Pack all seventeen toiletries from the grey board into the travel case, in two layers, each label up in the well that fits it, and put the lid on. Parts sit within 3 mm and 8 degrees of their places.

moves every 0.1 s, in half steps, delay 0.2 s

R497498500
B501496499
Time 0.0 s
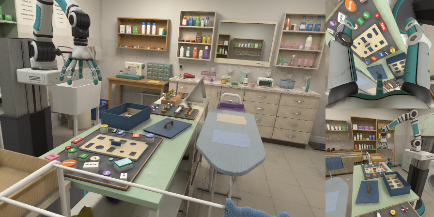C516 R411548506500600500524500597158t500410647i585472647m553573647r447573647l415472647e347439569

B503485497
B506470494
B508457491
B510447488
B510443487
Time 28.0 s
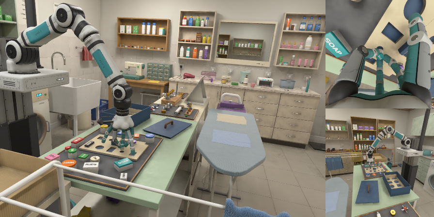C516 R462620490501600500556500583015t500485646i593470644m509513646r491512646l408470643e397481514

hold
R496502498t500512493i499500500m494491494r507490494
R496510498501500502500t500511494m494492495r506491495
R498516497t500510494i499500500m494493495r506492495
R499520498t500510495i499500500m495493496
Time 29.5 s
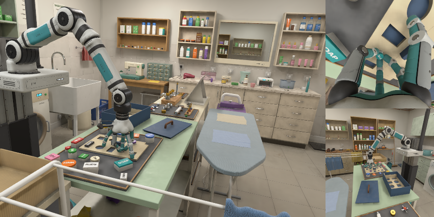C516 R461624490500600500556500583017t500483647i589471645m510513647r491513647l411471645e399484513

Rt500499500m500501500
Rt500495500i502500499m503504500r496504500l498499499
Rt500491500i511496494m505507499r495507499l488496494
R493484498t500489500i516495491m507509500r493509500l487496492
R485460494500496500500t500488500i513496492m507510500r493510500l487496492
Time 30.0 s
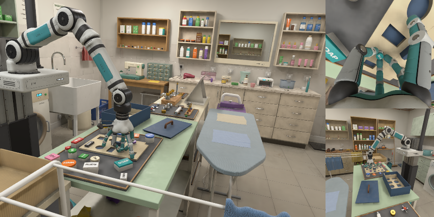C516 R461624490500600500556500583023t500480646i590471644m511516647r488516647l410471645e399484513

R461454484500490500500t500489500i512496491m507510500r493510500l489496492
R427472469500482500500i509497493m505507500r495507500l489496492
R406490458500476500500i507498494
R398496454500474500500l496499496
R399496455500476500500i502499498
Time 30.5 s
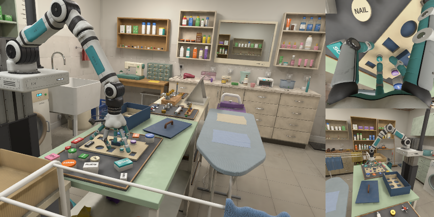C516 R451617485500600500548500588055t500464646i611464631m521528646r479528646l390464632e393476512

R399498455498476501500l497499497
R411504461498478501500
R431514471501482502500i501500499
R460514483501490502500
R482508493498496501500
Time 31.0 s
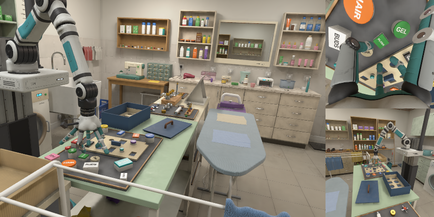C516 R426618474501600500527500596057t500464646i613463629m521529646r478529646l389464631e382468504

hold
hold
hold
hold
R498516501t500503500m498498500r502498500l498500498
R498534501t500506500m496495500r504495500
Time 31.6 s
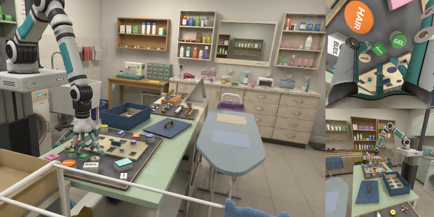C516 R422619473500600500524500597057t500464646i612464629m521529646r478529646l389464631e381468502

R498534501t500509500m494492500r506492500
R497522500t500510500m494491500r507491500l498499498
R497510500t500502499m499498499r501498499
R497502500t500507497i497501503m496495497r504495497l500500499
Rt500511494i494502505m494492495r506491495l503501502
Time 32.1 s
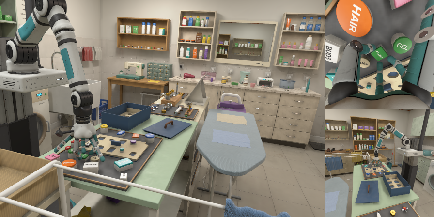C516 R422626473500600500524500597040t500473646i612464629m516523647r484523647l390464632e384473500

Rt500514494i494502505m493490495r507489495l506502505
Ri494502505l505502504
R498494504i494502505m497491497l504501503
R500474517i494502505m499491497r502491496
R502452533i494502504
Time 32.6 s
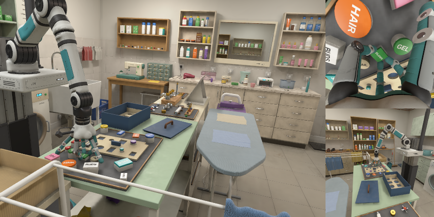C516 R422626473500600500524500597032t500475645i606466635m511520644r488520645l397467638e384473500

R505454564500502500500t500513494i496501503r501491496l499500500
R507468592
R509482606501502502500i497501502m499491497
R509488606i499500500r500490497l501500501
R509494606502502499500m500490497l503501502
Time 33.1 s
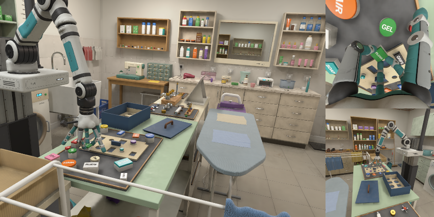C516 R424618486500600499525501597032t500475645i600467640m512520645r488520645l401468640e383465509

R509496606502502499500i499500500m500490496
R509498606i496502502r500490496l501500500
R508502601503502500500i495502503m501490496
R505516576i495502503r499489496l501500500
R503528548i495501502l504501502
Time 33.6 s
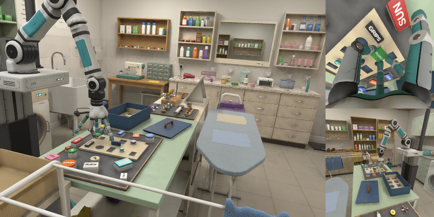C516 R427616514500600499527501596032t500475646i597468641m512519645r488519645l403469642e386461525

R501522522
Rt500514493i498501501m502490497l505502502
hold
Ri499501501r498490497l504501502
R499500498499500498500t500513494m503490497
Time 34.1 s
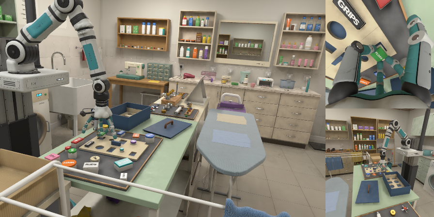C516 R428621526499600500528500596031t500474646i590471645m512519645r488519645l407470643e390464532

R499506498497500500500t500512495i499500500m504491498r497491498
R497512500496500501500t500511495m504492498r496492498
R497516500t500511495m504493498r495492498
R497518500t500510495r495493498
R499512498499500498500m505494499
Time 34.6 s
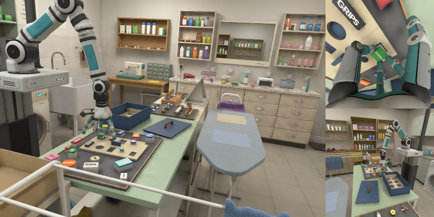C516 R428622526500600499528501596032t500474646i589471645m513518645r487519645l411471645e391465532

Rm502494498
R496498498r499494498
Rr500494498
Rr501494498
Rm500495499
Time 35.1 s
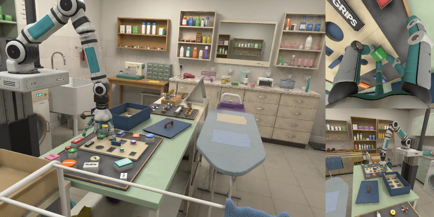C516 R428625526500600498527502596035t500474646i589471645m516519645r483519646l411471645e392467532

Rt500505498m500497499r501497499
Rt500499500m500499500r500499500
Rm500500499r499500500
Rt500499500m501501500r499500500
Rr499501500
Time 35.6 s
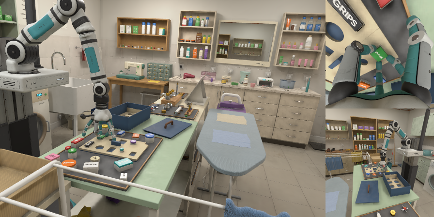C516 R428625526500600498528502596036t500473646i589471645m516519646r483520646l411471645e392467532

Rt500499500m502501500r499501500
Rt500495500i502499499m504504500r496504500l498500499
Rt500491500i512496494m505508501r495508500l488496493
R500480497500498500500i516495491m504508501r496508500l484495490
R503450490501492502500i517494488m502506501l484495490
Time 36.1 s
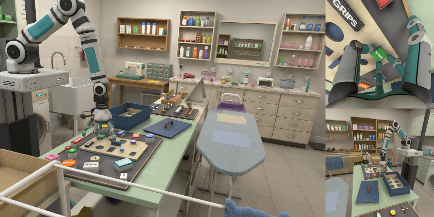C516 R428625526500600498528502596042t500470646i589471645m518521645r481522646l411471645e392467532

R517436470501482502500i510497492m501504500r500503500l488496491
R536444438503472500500i509497493r500502500l492497493
R552462416504466502500l496499496
R558476407504462502500i504499497l498499498
R559486406504462502500
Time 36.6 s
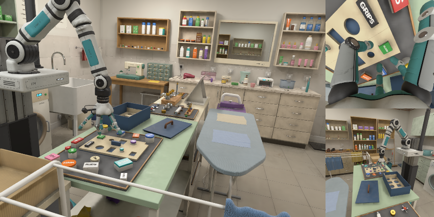C516 R432614520500600499515502599058t500462646i609465633m522530646r478530646l392465633e386461529

R557490405503462500500
R557494405503462500500
R557496405503462500500l496499497
R558498404502462499500
R558500404502462499500
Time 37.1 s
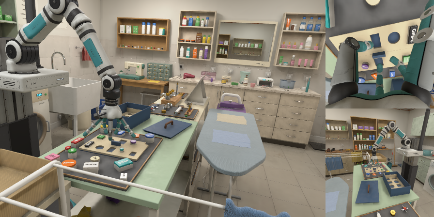C516 R448611495498600502480497598059t500462646i613464629m522530646r478530646l393465634e390469516

R558504407504462499500l497499497
R558510407504462499500
R549520421502466499500
R534536445500476497500
R518534471500486497500
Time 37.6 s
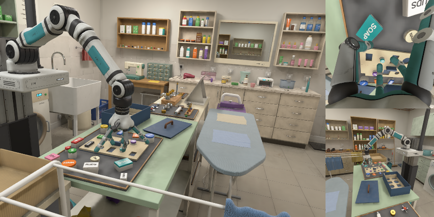C516 R464612469496600505447493585059t500462646i613464629m522530646r478530646l388463630e396486504

R506518488
R499502498499498498500
hold
hold
hold
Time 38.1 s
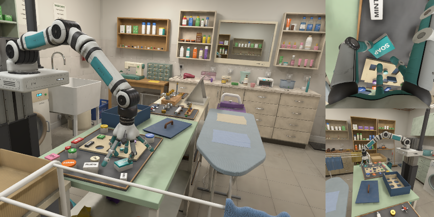C516 R469618461496600505437493577059t500462646i613464629m522530646r478530646l388463629e398498500

hold
R498498501
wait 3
R498512501501500502500
R498528501
R497534502
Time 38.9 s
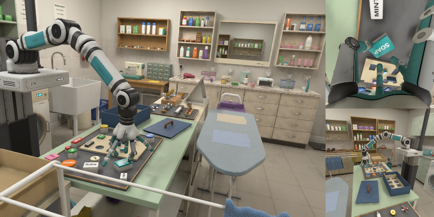C516 R469618462496600505437494577059t500462646i613464629m522530646r478530646l388463629e398498500

R497526500
R497514500
hold
hold
hold
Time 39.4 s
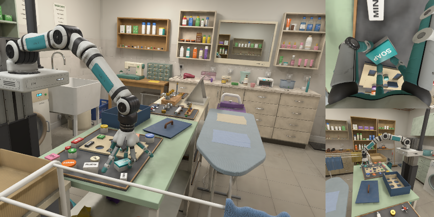C516 R469625462495600506437493577059t500462646i613464629m522530646r478530646l388463629e400503499

Rt500503500m499498500r502498500
Rt500504500m498497500r503497500
Rt500504500
Rt500504500m498497500r502497500
Rt500504500m498497500r502497500
Rt500499500m498497500r502496500
Rt500503499m499499500r501498500
R497494502t500511496i498501502m495494497r505493497l504501503
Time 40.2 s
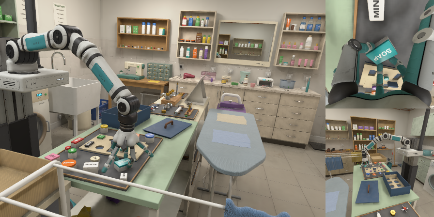C516 R469625462495600506437493577050t500467647i613464629m520527646r481527647l388463629e400503499

R498466507500504500500t500519492i495502505m492489494r508489494l506502505
R499434518502510499500t500520491i493502506m491486493r509486493l506502505
R497422547502514499500t500519491i493502506r509485493l506502505
R496428575502516499500i494502505m492486494l506502505
R499442593504518499500i494502505l506502504
R500454600504520499500t500519491r508486493l506502504
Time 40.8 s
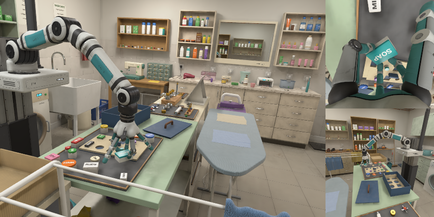C516 R469614466497600507442493581046t500469646i607466635m518526645r483526646l394465635e398493502

R498466604503520500500m493486494l506502504
R497472607504518499500i498500501r507485493l506502504
R498476608504518499500l507502504
R498480608506518501500i499500501l506502503
R498482608506520501500i497501502l505502502
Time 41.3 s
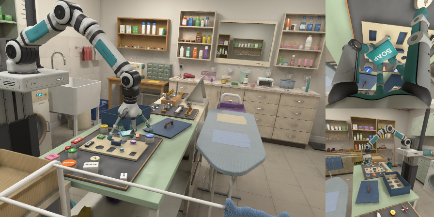C516 R470603493499600509457491590046t500469646i600468640m518525645r483526646l403468641e395477515

R497484607504520499500m494486494l504502502
R496486608504518499500i499501501r506485493
R496490608506518501500
R498490608506518501500
R498490608504518499500i501499499r506485494
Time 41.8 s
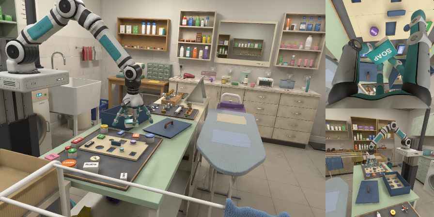C516 R470599523501599513473488596046t500469646i597468642m518525645r483525646l410471645e394469529

R497492610504518499500
R497494607506518501500
R497494607506518501500
R498494608506520501500
R497496610506520501500
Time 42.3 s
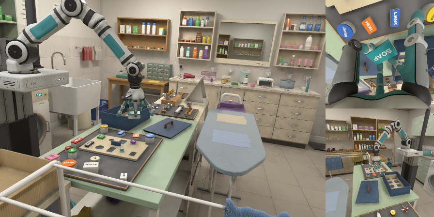C516 R470598553503599516490485598046t500469646i597468642m518525645r483525646l411471645e393467542

R497496607506518501500m495485494r505484493
R497498607507518500500
R497498607507518500500
R498500608506518501500
R497502610506518501500
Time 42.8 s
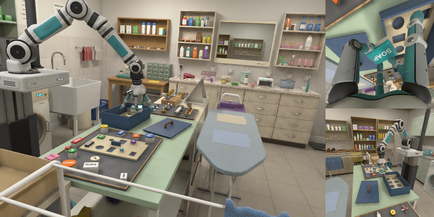C516 R471597582506598519508480598046t500469646i596468642m518525645r483525646l411471645e392468555

R496506608506518501500
R497510607506518501500
R498516604506518501500
R498526601507518502500
R498548584508516501500
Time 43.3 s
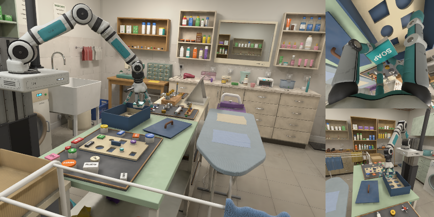C516 R471599612508597522525477594046t500469646i596468642m518525645r483525646l411471645e392473569

R497570560506514501500
R497578530504510499500m496485494r504484493
R497568510
R498540497502500499500
hold
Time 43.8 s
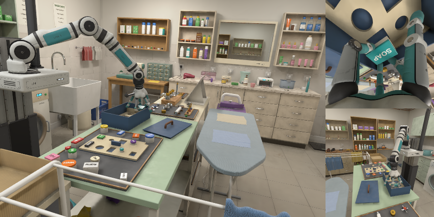C516 R471614632510596525538473589046t500469646i596468642m518525645r483525646l411471645e396487579

hold
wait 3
R498498497
Rm497484494
hold
R496496498
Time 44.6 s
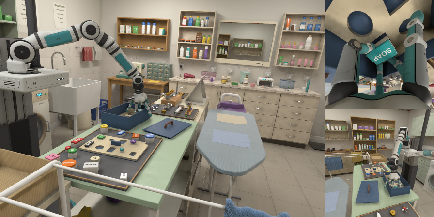C516 R471620631510596526538472588046t500469646i596468642m518525645r483525645l411471645e397491580

Rr503484494
hold
R499498498498500501500t500519491m497486495r502485495
R499502496498500504500t500518492m498487495
R499506496498502504500r501486495
R499510496
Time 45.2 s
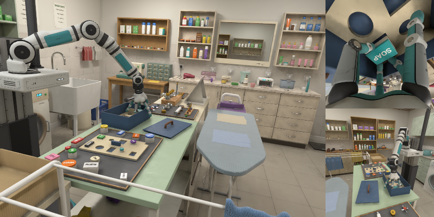C516 R471620631510596525538473589046t500468646i597468642m518524645r482524645l411471645e397491580

R497508500t500517493m499487496
R497506500
R497504500m499488496r501487496
hold
hold
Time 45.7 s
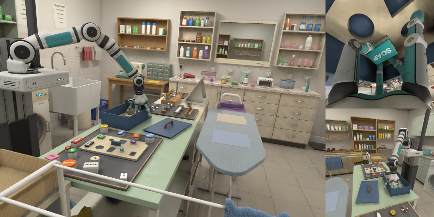C516 R471622631508597524539475588046t500468647i597468642m518524646r482524646l411471645e398493580

hold
R498496497500498500500t500509497i501500499m500494498r501494498
Rt500499500i501500500m500499500r500499500
Rm500501500r499500500
Rm501501500r499501500
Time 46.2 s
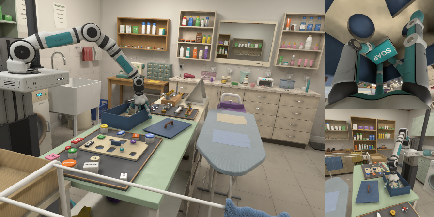C516 R471623631508597524538475589047t500467647i596469643m518524646r482524646l411471645e399494580

R496498498t500500499
Rm501501500r499501500l498499499
Rt500496500i501499499m503504500r496504500l497499499
R497492500t500496500i508497494m504505500r496505500l488496493
R497466500i510497492l487496492
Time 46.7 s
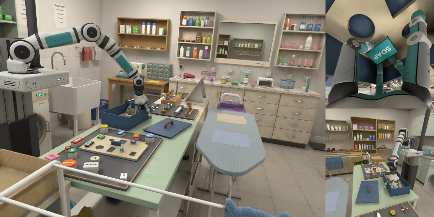C516 R471623631508597524538475589051t500465646i597468642m519526646r481527646l410471645e399494580

R499438496500502500500t500499500i510497492m501502501l485495490
R499424478498510501500i509498493l488496491
R498430454496518505500i507498495l491497493
R501450427496524508500l494498495
R502472409497530510500
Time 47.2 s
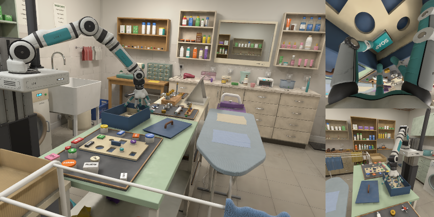C516 R471611628509597523543476587061t500461647i610464632m522531647r477531646l392465633e396486578

R500486400496534511500i501500499
R502490399494534509500
R502494399494534509500i502499498
R502494399494534509500
R501496397493534508500
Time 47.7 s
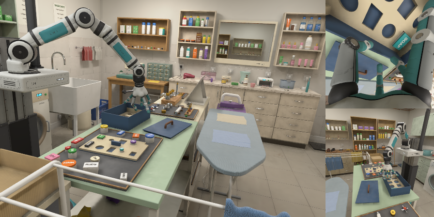C516 R472605603506598517568483572061t500462647i611464631m522531647r477531646l387464629e395477568

R501496397493534508500
R500496400493534508500
R500498400495534506500
R501500397494534505500
R501504397492534506500
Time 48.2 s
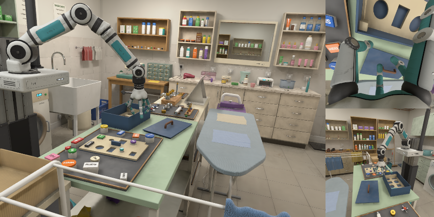C516 R473604576503599511588492547061t500462647i613463629m522531647r477531646l387464629e396473556

R502508399492534506500
R502516402492534503500
R501528407492534503500
R501542417492534503500
R501554444494528502500
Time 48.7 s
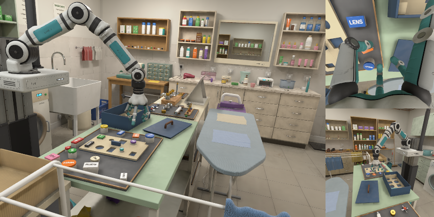C516 R473608549501600504598498517061t500462647i613463629m522531647r477531646l387464629e398474545

R498556471496518501500
R497534490
R498510497
R497498500499500498500
hold
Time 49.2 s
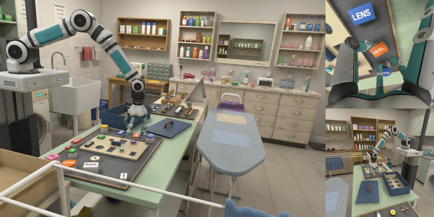C516 R474619539500600501600500500061t500462647i613463629m522531647r477531646l387464629e403483540

hold
R499514498t500502500m499498500r501499500
R499532498t500505500m497495500r503497500
R497534500t500508500m495493500r505494500
R497522500t500510500m493491500r506492500
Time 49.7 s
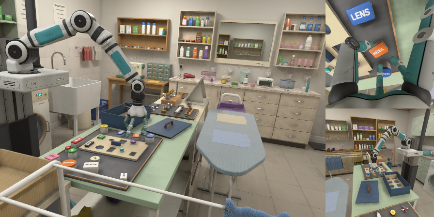C516 R474622539500600500600500499059t500463647i613463629m522530647r478531646l387464629e404483540

R497510500t500508500m496495500r506491501
Rt500505500m496495499r502496500
Rt500501500m499499500r503496500
Rt500504498m498496498r502497498
Rt500510495i497501503m495492496r505493496l502501502
R498494497t500515493i494502505m492488494r507490494l506502505
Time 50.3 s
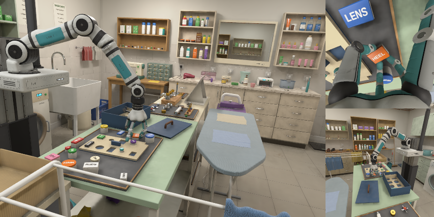C516 R474626539500600500600500499039t500472647i613463629m516522647r484522647l387464629e406487540

R493474490500504500500t500516492i492503507r507489494l507502506
R484454479500512500500r505490495l506502505
R465454456500518500500i494502505m495488494r503491496l506502505
R451470434500522500500i494502505m496488494l506502505
R445484423500524500500i494502504r503490496l506502504
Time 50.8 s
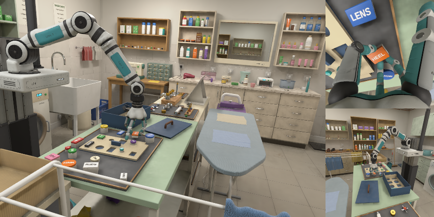C516 R473622537500600500600500495034t500474646i606466635m513521646r487520645l394466635e404483539

R447496425500524500500
R457510442500520500500
R470520463500514500500i496501502m497487495r502490497l504501502
R484514482i495502503l505501503
Ri495502503r501490496l505502503
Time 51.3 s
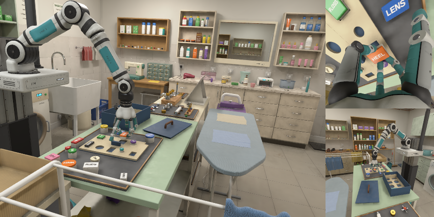C516 R460619520500600500597500475034t500474646i599468640m513521646r487520645l401468640e398475529

R497498500498500501500i495501502r501489496l504501502
R497498500
Ri497501501m498487495l503501501
Rt500514493i498501501r500490496l503501501
R499506498500498500500t500513494i498501501m499488495r499491497l503501501
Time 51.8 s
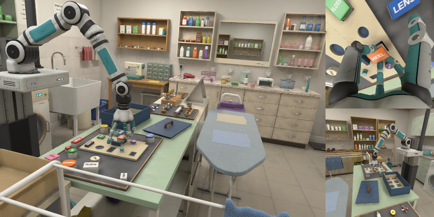C516 R458621517500600500596500472034t500474646i591470644m514521646r487520646l408470644e398476528

R500514500501496502500t500512494m500489495
R498520501t500512495m500489496r498492498
R497518500t500512495m501490497
R497510500t500512495r497493498
Rt500512495
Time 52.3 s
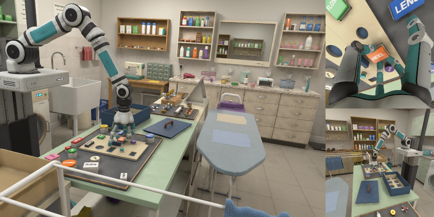C516 R458624518499600500597501474034t500473646i589471645m514520646r487520646l411471645e400479528

Rt500511495m502491497r497494498
hold
Rt500509496m500494498r499496499
Rt500503499m500498500r499498500
Rt500499500m500501500r500500501
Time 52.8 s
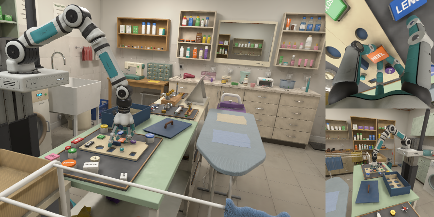C516 R458625518499600500597501474035t500473647i589471645m515520646r486520645l411471645e400480528

Rr499500500
Rt500499500m501501500r499501500
hold
Rt500497500m503502500r498502500
Rt500493500i508497496m506507500r495506500l492497496
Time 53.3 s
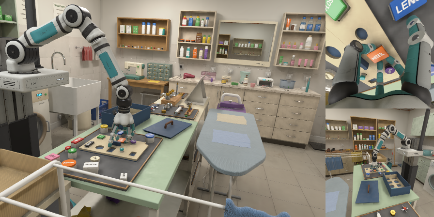C516 R458625518499600500597501474038t500471647i589471645m515522646r486521646l411471645e400480528

R498494497t500492499i515495491m507508500r495506500l487496492
R494470492t500496499i516495490m504505500l487496492
R490446480500498500500t500500499i514496490r498503501l487496491
R476454448500496500500t500502500i510497493
R461478417500492500500i507498494r499501500l493498495
